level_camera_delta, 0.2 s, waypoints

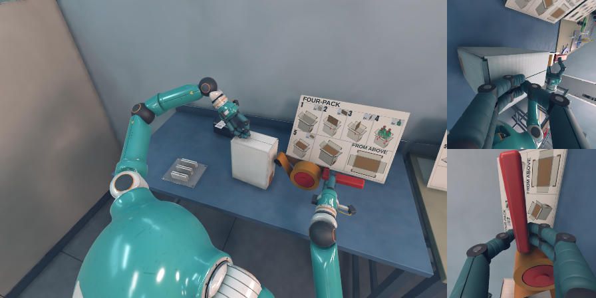R 351 626 558, 43 0 90, 5 100 -3, 16, tips 0 -16 146, 12 16 146, -12 17 146. L 61 545 735, 60 71 -36, 61 -70 -37, 0, tips 0 6 144, 12 -2 145, -12 -2 145. Base. Camera 1624, -4 64 76, 100 5 0

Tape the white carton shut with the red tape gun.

R495501501500500501485t500520491i500482492m500480492 L501507499499500500500t500499499i500497501m500497501 B500500500
